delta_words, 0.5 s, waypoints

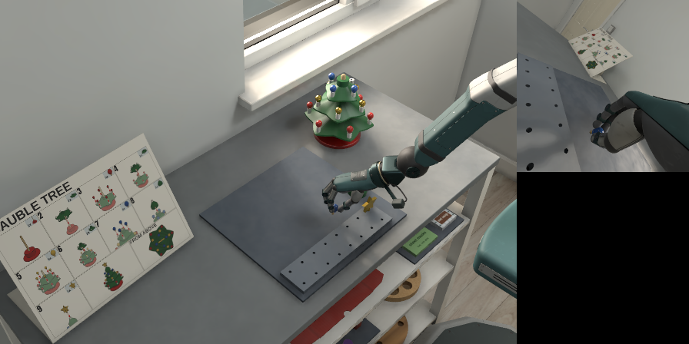R 197 1131 1073, -25 96 8, -95 -26 15, 8, tips 15 36 124, 24 56 125, 6 61 126. Camera 1195, 0 68 73, 100 0 0

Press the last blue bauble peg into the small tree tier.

R right 16 up 3 near 17 tipaway 15 ccw 16 tipright 4 close 8t500514495i498493497m500492497
